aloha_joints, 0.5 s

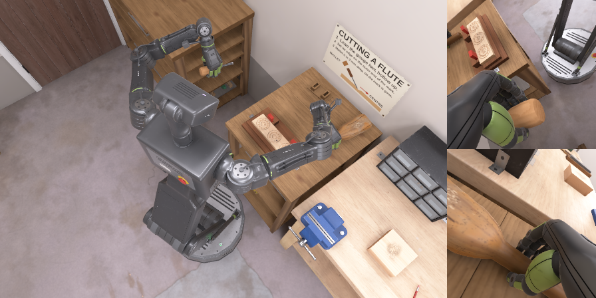R joints 86 34 -121 61 73 -87 147, 550 -412 873, 9 -8 -99, -36 -93 5, 27, tips 16 20 125, 21 64 126, 4 61 125, -13 60 122, -28 62 109. L joints 74 46 -60 91 100 -104 -61, 449 238 1049, 1 30 -95, 33 90 29, 31, tips 3 -20 123, 22 -65 125, 4 -68 125, -11 -69 122, -27 -65 109. Torso joints 479. Base. Camera -281 -407 2278, 33 26 -91, 58 -82 -2
[1.288, 0.803, -1.055, 1.592, 1.740, -1.807, -1.065, 0.33, 0.003, -0.020, 0.123, 0.022, -0.065, 0.125, 0.004, -0.068, 0.125, -0.011, -0.069, 0.122, -0.027, -0.065, 0.109, 1.496, 0.587, -2.108, 1.065, 1.276, -1.519, 2.563, 0.28, 0.016, 0.020, 0.125, 0.021, 0.064, 0.126, 0.004, 0.061, 0.125, -0.013, 0.060, 0.122, -0.028, 0.062, 0.109, 0.479, 0.000, 0.000, 0.000]

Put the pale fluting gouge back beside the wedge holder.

[1.288, 0.804, -1.054, 1.594, 1.741, -1.807, -1.064, 0.17, 0.012, -0.059, 0.111, 0.021, -0.048, 0.119, 0.004, -0.054, 0.119, -0.012, -0.064, 0.121, -0.027, -0.065, 0.109, 1.497, 0.588, -2.107, 1.067, 1.276, -1.521, 2.564, 0.00, 0.017, 0.050, 0.117, 0.020, 0.050, 0.121, 0.004, 0.053, 0.122, -0.012, 0.055, 0.120, -0.028, 0.059, 0.109, 0.479, 0.000, 0.000, 0.000]
